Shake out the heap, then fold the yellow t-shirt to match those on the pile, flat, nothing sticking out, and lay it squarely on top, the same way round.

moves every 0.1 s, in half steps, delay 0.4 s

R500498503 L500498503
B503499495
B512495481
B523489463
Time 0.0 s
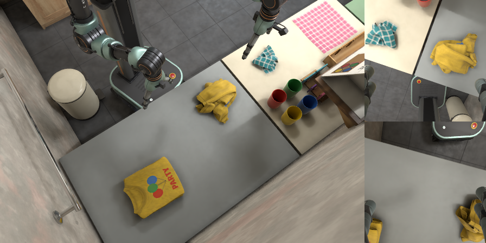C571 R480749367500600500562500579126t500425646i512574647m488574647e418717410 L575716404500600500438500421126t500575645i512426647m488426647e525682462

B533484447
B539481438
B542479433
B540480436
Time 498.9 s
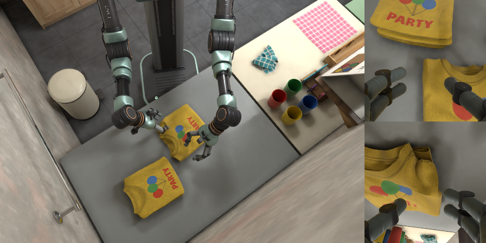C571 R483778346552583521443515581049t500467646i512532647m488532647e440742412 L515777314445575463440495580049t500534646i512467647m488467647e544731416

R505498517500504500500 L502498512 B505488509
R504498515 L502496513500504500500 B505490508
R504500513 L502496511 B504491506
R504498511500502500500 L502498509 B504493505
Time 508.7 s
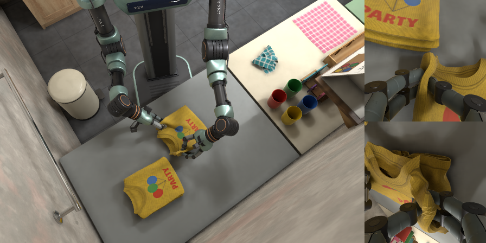C571 R485782343567574490451553569000t500494643i512507645m488507645e430755425 L508783315434571477449480584000t500508644i512491646m488491646e538733407

R507498479500494500500 L513496484500494500500 B489513485
R505496479500494500500 L512498486500494500500 B490513485
R505498476500494500500 L512498484498492500500 B489513484
R507498477498494500500 L514498484498492500500 B490513484
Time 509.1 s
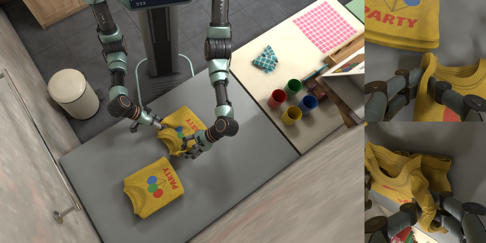C571 R485782343567574491451553569000t500494643i512507645m488507645e433754426 L508783315434571477449480584000t500508644i512491646m488492646e541731407

R506498479498494500500 L512498485500494500500 B490513484
R506496481500494500500 L512496485500494500500 B490513485
R506498480500494500500 L513496487500494500500 B490512486
R505498482500496500500 L511496487500494500500 B491511487
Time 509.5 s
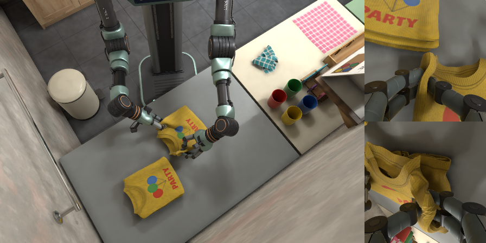C571 R485782343567574491451553569000t500494643i512507645m488507645e436751426 L508782315434571477449480584000t500508644i512491646m488492646e544728407

R505498484500496500500 L509496489500496500500 B492509488
R505498486500496500500 L507498490500496500500 B493508490
R503498488 L506498494 B494507491
R502498492500498500500 L504498496500498500500 B496506493
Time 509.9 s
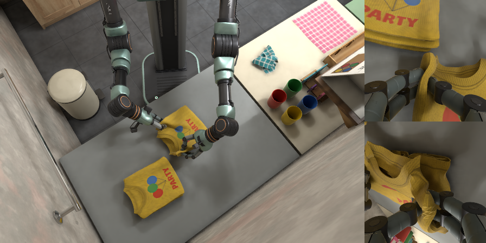C571 R485782343567574491451553569000t500494643i512507645m488507645e438749427 L508783315434571477449480584000t500508644i512491646m488492646e547725407

R502498494 L504496498498498500500 B497504494
L502496498 B498503497
hold
hold
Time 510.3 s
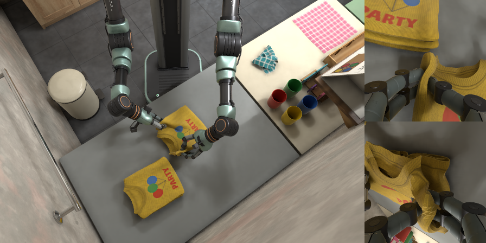C571 R485782343567574491451553569000t500494643i512507645m488507645e440747428 L507783315434571477449479584000t500508644i512491646m488492646e549722406

hold
L500496504
L500496504
hold
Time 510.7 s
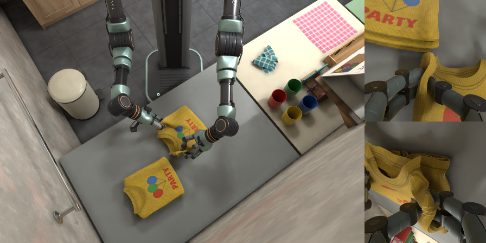C571 R485782343567574490451553570000t500494643i512507645m488507645e441746428 L508783315433571477450480584000t500508644i512491646m488492646e550721406

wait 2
R500496502 Le500502498
Re500508494 L500494504e500514502
Re500516494 Le500526504
Re500522492 Le500532504
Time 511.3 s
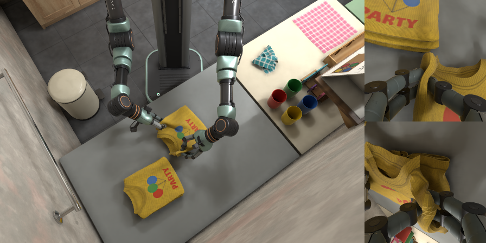C571 R485782343567574490451553570000t500494643i512507645m488507645e441746428 L508783315433571477450480584000t500508644i512491646m488492646e550721406

Re500528492 Le498538504
Re500530490 Le498540502
Re502534488 Le498542502
Re502534488 Le498542500
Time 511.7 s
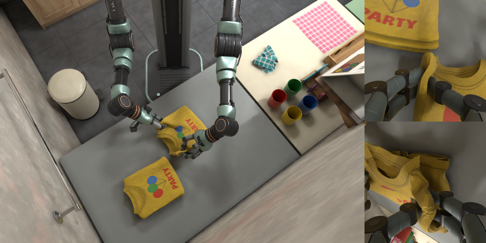C571 R485782343566574490451553570000t500494643i512507645m488507645e441748428 L508782315434571477450480584000t500508644i512491646m488492646e549724406

Re500536486 Le500540498
Re500534486 Le500538496
Re500532486 Le500536496
Re500530486 Le500532496
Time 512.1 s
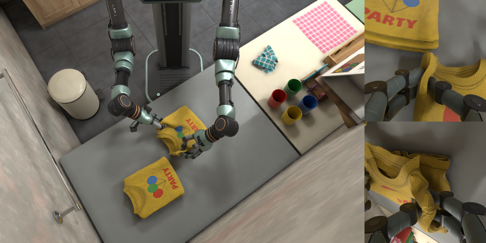C571 R485782343566574490451553570000t500494643i512507645m488507645e441755427 L508782315434571477450480584000t500508644i512491646m488492646e549734408

Re500526488 L500498502e500526494
R500498502e500520488 Le500520494
Re500514492
R500500502
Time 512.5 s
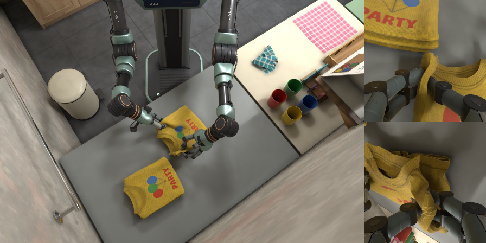C571 R485782343566574490452553570000t500494643i512507645m488507645e442762425 L508782315434571477449480584000t500508644i512491646m488492646e549743408

hold
R500498502
hold
hold
